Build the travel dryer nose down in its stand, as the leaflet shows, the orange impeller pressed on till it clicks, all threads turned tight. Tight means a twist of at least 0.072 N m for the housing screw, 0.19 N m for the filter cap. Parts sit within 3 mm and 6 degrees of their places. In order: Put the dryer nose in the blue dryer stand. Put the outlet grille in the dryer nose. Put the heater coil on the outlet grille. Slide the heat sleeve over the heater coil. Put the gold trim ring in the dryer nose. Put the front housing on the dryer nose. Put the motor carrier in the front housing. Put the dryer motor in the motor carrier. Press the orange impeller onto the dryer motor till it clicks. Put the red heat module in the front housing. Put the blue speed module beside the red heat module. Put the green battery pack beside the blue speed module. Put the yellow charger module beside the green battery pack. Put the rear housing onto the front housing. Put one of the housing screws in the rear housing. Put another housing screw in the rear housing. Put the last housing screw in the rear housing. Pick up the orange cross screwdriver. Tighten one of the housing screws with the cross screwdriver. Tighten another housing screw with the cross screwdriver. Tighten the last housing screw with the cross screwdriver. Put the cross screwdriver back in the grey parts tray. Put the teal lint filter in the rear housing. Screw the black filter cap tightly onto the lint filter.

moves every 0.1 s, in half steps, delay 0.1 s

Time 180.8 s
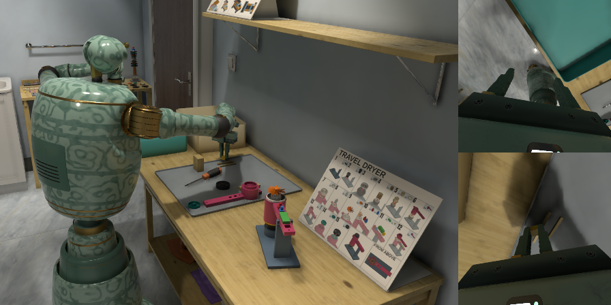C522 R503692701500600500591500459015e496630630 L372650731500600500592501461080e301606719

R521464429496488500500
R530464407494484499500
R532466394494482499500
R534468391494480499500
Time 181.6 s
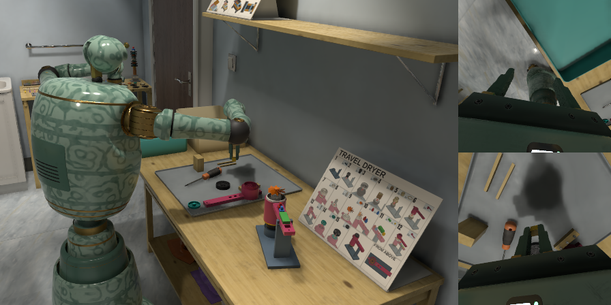C522 R515678661504600495598495483015e513622591 L372650731500600500592500461080e301606719

R534474391494480499500
R535474389495480497500
R534476391493482496500
R533478397493482496500
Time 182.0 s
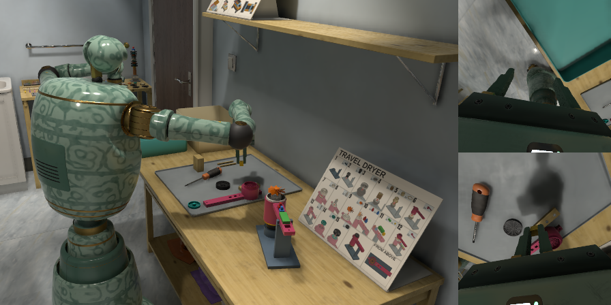C522 R521673641507599492600493496015e514619576 L372650731500600500592500461080e301606719

R526482416495484497500
R518486439497490498500
R510492466498494499500
hold
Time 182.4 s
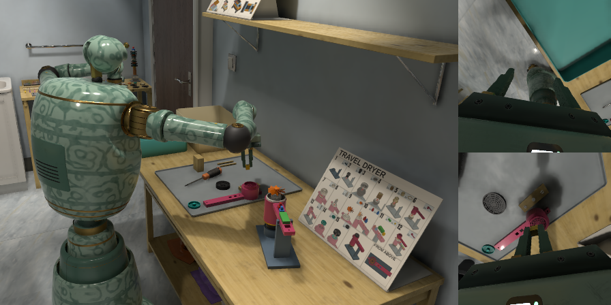C522 R526670625510599490599491506015e511615559 L372650731500600500592501461080e301606719

hold
hold
B500499496
B499497484
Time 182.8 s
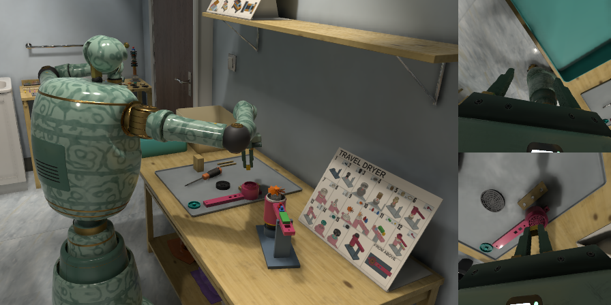C522 R526670624510599490599491506015e511615558 L372650731500600500592501461080e301606719

B498495466
B496492450
B495490439
B495489433
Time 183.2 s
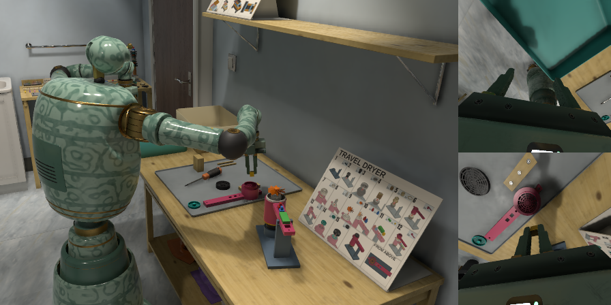C522 R530670606509599489599491496015e508615545 L388650728500600500587500451080e313606723

B495489432
B496490439
B497492450
B498494464
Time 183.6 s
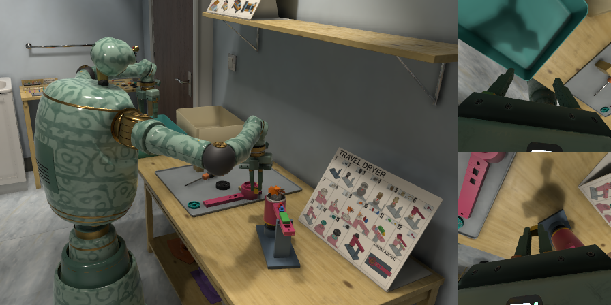C522 R531670570506599488597491476015e496615512 L417650718500600501576501435080e345606728

B499497482
hold
hold
hold
